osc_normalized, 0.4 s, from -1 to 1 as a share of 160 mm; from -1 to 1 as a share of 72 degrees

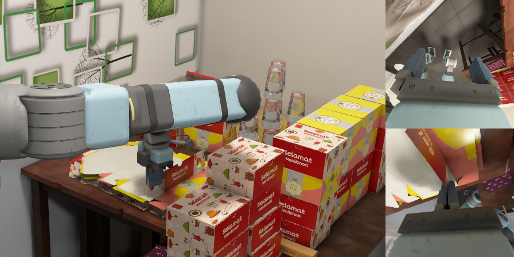R 599 -525 77, -2 1 -100, -88 -48 1, 1. L 655 -70 245, 0 0 -100, 0 -100 0, 94. Camera -931 -322 873, 91 -18 -38, -17 -98 5

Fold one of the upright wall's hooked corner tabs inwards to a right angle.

[0.118, 0.021, -0.002, -0.008, 0.011, -0.463, 0.96, 0.000, 0.000, 0.000, 0.000, 0.000, 0.000, -1.00]
